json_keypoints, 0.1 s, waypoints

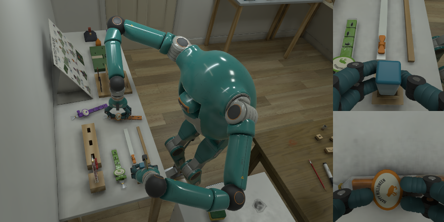R 431 -189 11, 0 0 -100, -90 43 0, 28, tips 0 -25 129, 12 20 131, -12 20 131. L 480 172 91, -17 -68 -71, -97 23 1, 17, tips 0 17 145, 12 -17 146, -12 -17 146. Base. Camera 759 628 1040, -42 -53 -74, -85 51 11
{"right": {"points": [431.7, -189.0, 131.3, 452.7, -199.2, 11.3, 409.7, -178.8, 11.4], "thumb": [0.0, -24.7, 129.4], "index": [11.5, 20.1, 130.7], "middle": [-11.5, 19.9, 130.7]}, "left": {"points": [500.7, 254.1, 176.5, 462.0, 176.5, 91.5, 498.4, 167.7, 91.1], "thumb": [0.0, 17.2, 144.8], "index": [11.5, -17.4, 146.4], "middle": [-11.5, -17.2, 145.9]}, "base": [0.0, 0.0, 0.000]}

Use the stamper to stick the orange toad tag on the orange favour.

{"right": {"points": [432.4, -189.6, 130.1, 446.4, -196.8, 10.0, 416.7, -182.7, 10.2], "thumb": [0.0, -20.7, 128.4], "index": [11.5, 17.0, 129.7], "middle": [-11.5, 16.9, 129.7]}, "left": {"points": [500.1, 254.4, 174.4, 469.1, 174.7, 89.4, 491.3, 169.5, 89.2], "thumb": [0.0, -9.6, 130.9], "index": [11.5, 4.7, 137.3], "middle": [-11.5, 7.6, 134.2]}}
